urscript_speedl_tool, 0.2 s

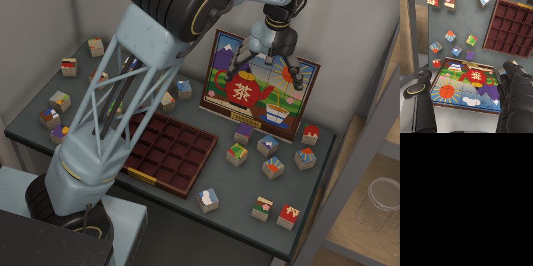R 226 933 911, 0 100 0, -96 0 27, 152, tips 0 -92 176, 30 90 178, 0 90 178, -30 90 178. Base. Camera 1242, 5 79 61, 100 -6 0

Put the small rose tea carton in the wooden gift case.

speedl(in_tool([0.002, 0.000, -0.001, 0.00, 0.00, 0.00]), a=5)
rq_move(0)
set_thumb([0.000, 0.000, 0.000])
set_index([0.000, 0.000, 0.000])
set_middle([0.000, 0.000, 0.000])
set_ring([0.000, 0.000, 0.000])
set_base([-0.170, 0.000, 0.00])
